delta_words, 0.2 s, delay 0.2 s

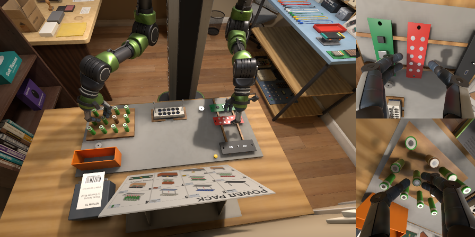R -320 610 397, 0 100 0, 65 0 76, 22, tips 0 -20 145, 12 19 147, -12 19 147. L 272 626 430, -1 100 2, 12 2 -99, 52, tips 0 35 146, 12 -34 147, -12 -34 147. Base. Camera 688, 3 84 55, 100 -3 0

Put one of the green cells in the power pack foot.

R right 0 tipaway 0 close 10t500504500i500493500m500493500 L right 0 close 1t500501500i500499500m500499500 B500500500
